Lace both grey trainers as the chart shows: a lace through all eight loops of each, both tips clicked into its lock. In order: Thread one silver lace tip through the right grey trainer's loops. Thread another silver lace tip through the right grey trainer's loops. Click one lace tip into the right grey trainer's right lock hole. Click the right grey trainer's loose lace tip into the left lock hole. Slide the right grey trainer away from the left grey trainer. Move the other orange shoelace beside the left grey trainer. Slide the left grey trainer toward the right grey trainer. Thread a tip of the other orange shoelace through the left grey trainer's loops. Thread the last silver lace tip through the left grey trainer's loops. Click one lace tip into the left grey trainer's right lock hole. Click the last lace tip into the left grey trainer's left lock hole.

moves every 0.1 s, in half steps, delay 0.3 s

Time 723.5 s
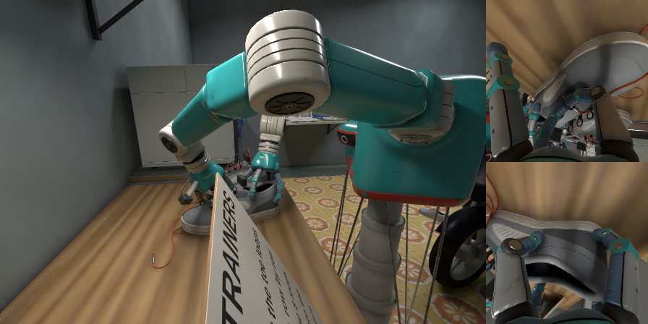C517 R511575407480592465589502455084t500449623i556500623m500546623r443500624e546510491 L485569389533589530414542472000t500506610i594500610m500495610r407500611e514493326

Ri450499487m507456484r543499493 L504498495t500495497i498500501m500509494r498500498
Ri450499487m507456484r543499493 L505500491t500498499i501500499m500505497r497500498
Ri450499487m507456484r543499493 L509500488m500504497r496500497
Ri450499487m507456484r543499493 Li501500499r495500496
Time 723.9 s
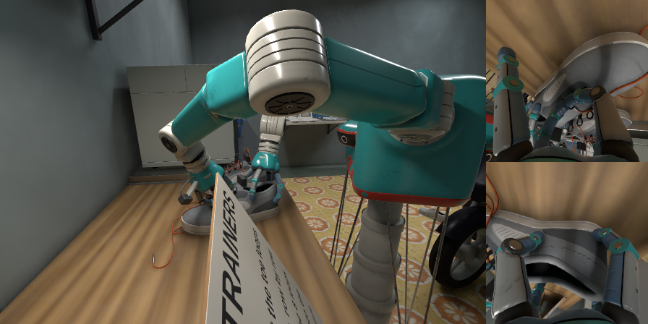C517 R511575407480592465589502455084t500449623i556500623m500546623r443500624e546510491 L485568389533589530413542472000t500506610i588500616m500495610r413500616e514493325

Rt500533493i450499487m507456484r543499493
Ri450499487m507456484r543499493
Ri450499487m508456484r542499493 L501498498
Ri450499487m508456484r542499493 Lm500505496
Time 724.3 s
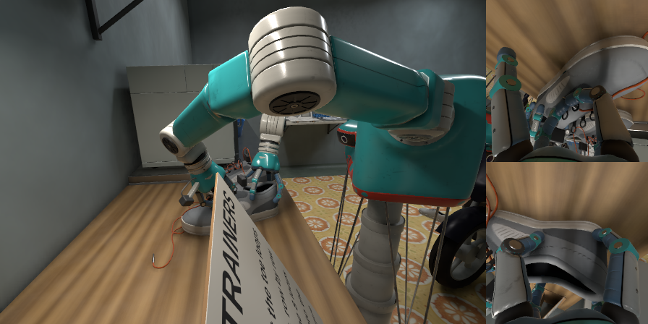C517 R511575407480592465589502455084t500449623i556500623m500546623r443500624e546510491 L486569388533589530413541472000t500506611i589500615m500495611r410500614e515493324

Ri450499487m508456484r542499493 Li499500501
Ri450499487m508456484r542499493
Ri450499487m508456484r542499493 L501500498
Ri450499487m508456484r542498493 L503500497t500498499m500504497r499500499
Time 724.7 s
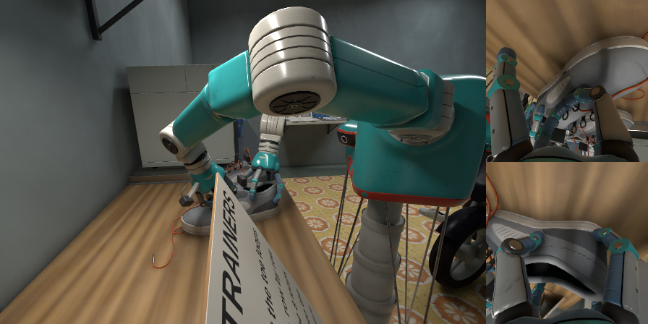C517 R511575407480592465589502455084t500449623i556500623m500546623r443500624e546510491 L486569387533589530413542472000t500506611i588500615m500495611r411500614e515493324

Ri450499487m508456484r542498494 Lt500499500m500501499r499500500
Ri450499487m508456484r541498494 Lt500501500i501500499m500499500
Ri450499487m508457484r541498494 L501498498t500502500m500498500r499500499
Ri450499487m508457484r541498494 Lt500504500m500497500
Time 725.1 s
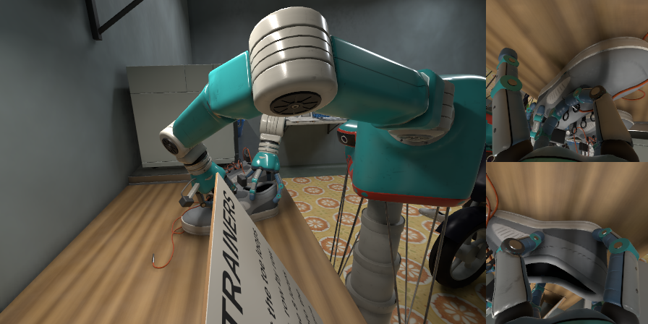C517 R511575407480592465589502455084t500449623i556500623m500546623r443500624e546510491 L486569387533589530413541472000t500506611i587500616m500495611r411500615e515493324

Ri450499487m508457484r541498494 Lt500505500m500495500r501500501
Ri450499487m508457484r541498494 Lt500505500i504500497m500494500r497500498
Ri450499487m509457484r541498494 Li506500496m500495500r495500496
Ri450499487m509457484r541498494 Li506500495r495500496
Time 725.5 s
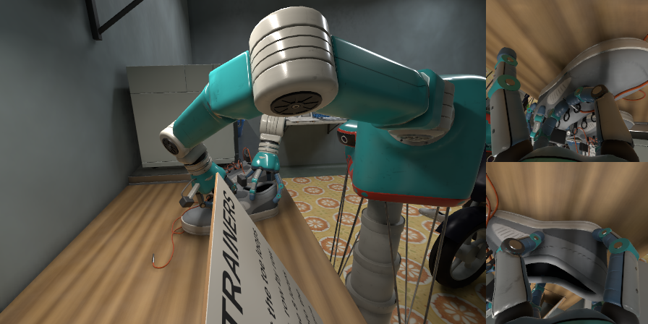C517 R511575407480592465589502455084t500449623i556500623m500546623r443500624e546510491 L486569387533589530413542472005t500510611i588500615m500492611r410500614e515493324

Ri450499487m509457484r540498494 Li504500496r496500496
Ri450499487m509457484r540498494 L500498500i503500498
Ri450499487m509457484r540498494 L495498509r498500498
Ri450499487m509457484r540498494 L492496516500502500500r497500497
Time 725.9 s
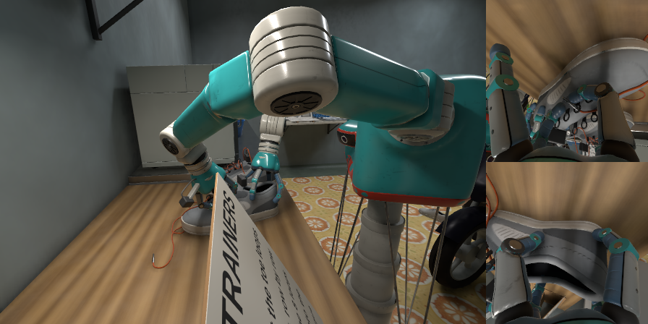C517 R511575407480592465589502455084t500449623i556500623m500546623r443500624e546510491 L486569387533589530413542472012t500513611i594500611m500488611r406500611e515493324

Ri450499487m509457484r540498494 L495496513
Ri450499487m509457484r540498494
Ri450499487m509457484r540498495
Rt501533493i450498487m509457484r540498494
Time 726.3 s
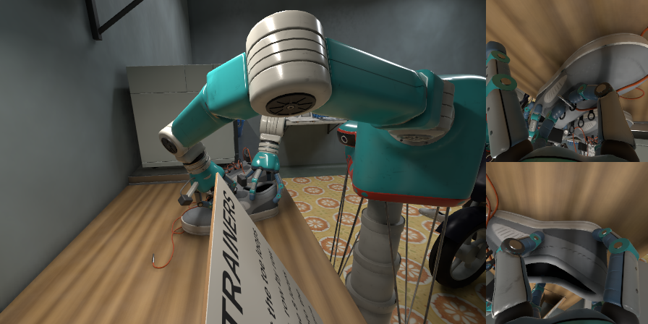C517 R511575407480592465589502455084t500449623i555500623m500546623r442500624e546510491 L485569389534589530413542473013t500513611i596500609m500487611r407500611e514494325

Rt501533493i450498487m509457484r539498495 Lt500500501
Rt501533493i450498487m509457484r539498495
Rt501533493i450498487m510457484r539498495 L499498502t500496500m500504500
Rt501533493i450498487m510457484r539498495 Lt500495500m500505500
Rt501533493i450498487m510457484r539498495 L499498504t500495500
Rt501533493i450498487m510457484r539498495 Lt500495500m500505500
Rt501533493i449498486m510457484r539498495 L501496503t500494499m500500499
Rt501533493i449498486m510457484r538498495 Lt500495499m500501499
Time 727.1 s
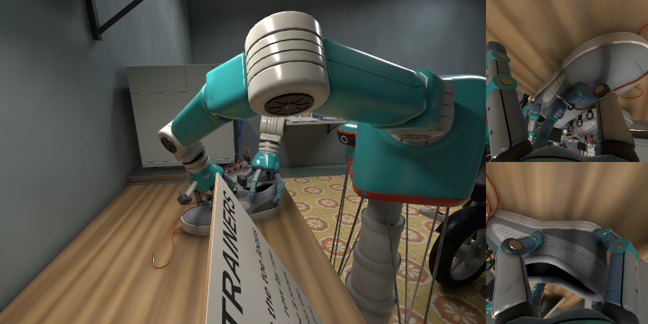C517 R511575407480592465589502455084t500449623i555500623m500546623r442500624e546510491 L484569389533589530413541473006t500510612i596500609m500490611r407500611e514494326

Rt501533493i450498487m510457484r538498495 Lt500495495i499500501m500508494r498500498
Rt501533493i450498487m510457484r538498495 Lt500489489i496500504m500518485r500500499
Rt501533493i450498487m510457484r538498495 Lt500484483i495500504m500524476r502500502
Rt501533493i450498486m510457484r538498495 L502498501t500485485i494500505r504500503
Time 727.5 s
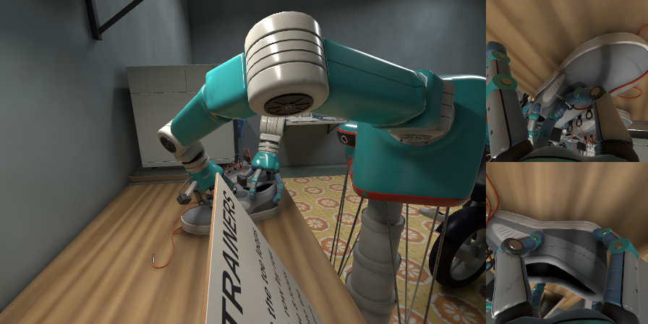C517 R511575407480592465589502455084t500449623i555500623m500546623r442500624e546510491 L484569389533589530413541473002t500506612i596500609m500491611r407500611e514494326

Rt501533493i449498486m510457484r538498495 L505498493t500485486i494500505m500524477r504500503
Rt501533493i450498487m510457484r538498495 L507498488i496500503r504500503
Rt501533493i451498487m511457484r538498495 L508496484499500502500t500486487i497500502m500522479r504500503
Rt501533493i451498487m511457484r538498495 L509490482496500505500t500489491i496500502m500517485
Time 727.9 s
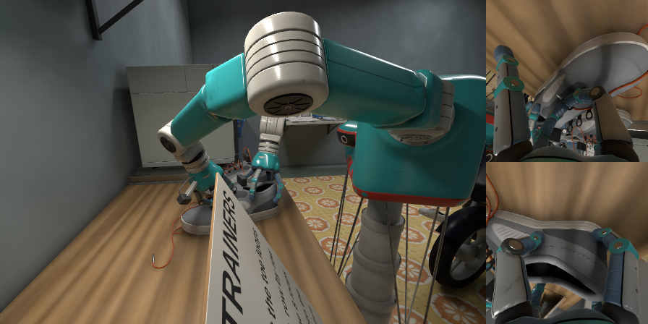C517 R511575407480592465589502455084t500449623i555500623m500546623r442500624e546510491 L484569389533589530413542473000t500505610i590500614m500493610r410500614e514494326

Rt501533493i451498487m511457484r537498495 L510478474491502507500t500493494i497500502m500512490r503500502
Rt501533493i451498487m511457484r537498496 L513468464483504511500t500493495i496500502m500512491r501500501
Rt501533493i450498487m511457484r537498496 L511460451472514513500i496500502
Rt501533493i451498487m511457484r537498496 L505452440462524516500t500492493i498500501m500513489
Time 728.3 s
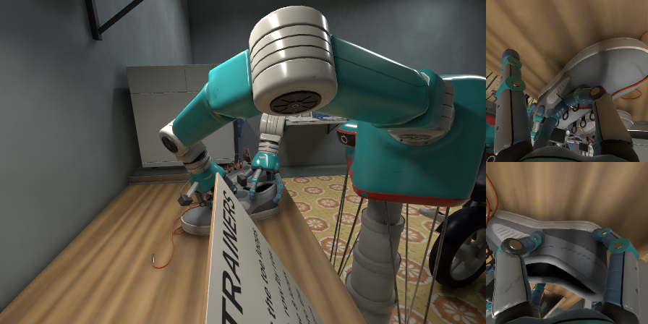C517 R511575407480592465589502455084t500449623i555500623m500546623r442500624e546510491 L485568386532590529413540472000t500506611i585500617m500493611r415500617e515493323

Rt501533493i451498487m511457484r537498496 L495444438455534518500t500490492i497500501m500516486
Rt501533493i450498487m511457484r537498496 L489438441452538521500t500489490i497500501m500518483r499500499
Rt501533493i451498487m511457484r537498496 L478426443452544527500t500487488m500520480e514452514
Rt501533493i450498487m511457484r537498496 L468416448457548531500t500486487i497500501m500522478
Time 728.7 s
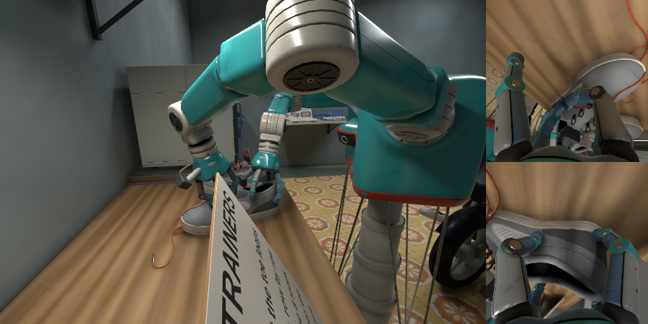C517 R511575407480592465589502455084t500449623i555500623m500546623r442500624e546510491 L487561376524597508407526475000t500506611i581500620m500493611r417500619e520485321

Rt501533493i450498487m511457484r536498496 L464414453461550533500t500484485m500523475
Rt501533493i450498487m511457484r536498496 L463414455465548532500t500486486i498500501m500522477
Rt501533493i451498487m511457484r536498496 L461412456470544530500t500487488i498500501m500520480
Rt501533493i451498487m512457484r536498496 L459408455474538525500t500491492i497500502m500516486r497500498
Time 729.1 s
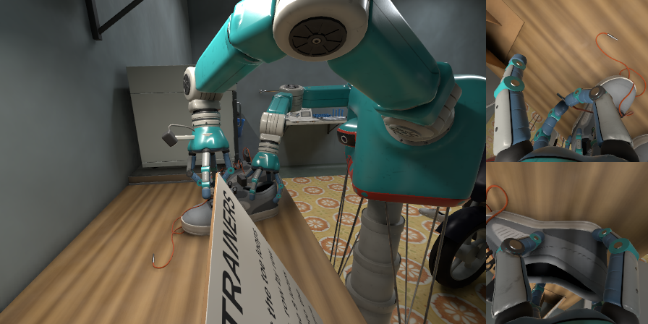C517 R511575407480592465589502455084t500449623i555500623m500546623r442500624e546510491 L481543362497595468400499506000t500506611i577500621m500493611r419500620e524474322

Rt501533493i450498487m512457484r536498496 L459408460481528517500t500493495i498500501m500512490
Rt501533493i450498487m512457484r536498496 L460408462488522510500i499500500r496500498e527484484
Rt501533493i451498487m512457484r536498496 L459406462490520509500t500493494i501500500e526484486
Rt501533493i451498487m512457484r535498496 L460408462490522509500
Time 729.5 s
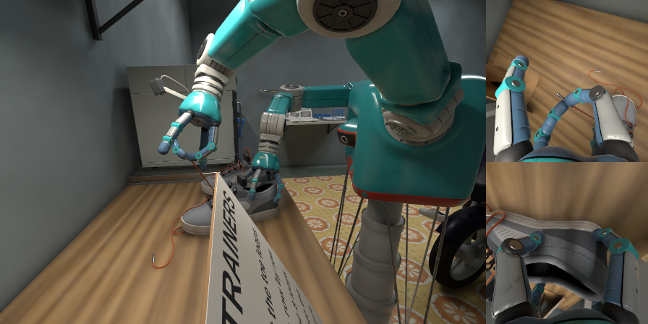C517 R511575407480592465589502455084t500449623i555500623m500546623r442500624e546510491 L473527353469584455408484535000t500506611i575500622m500493611r420500620e529471318

Rt501533493i450498486m512457484r535498496 L468428469491528501500
Rt501533493i450498487m512457484r535498496 L480458484495538492500
Rt501533493i451498487m512457484r535498496 L502510507498558476500i501500499
Rt501533493i450498487m512457484r535498496 L522560527500578460500
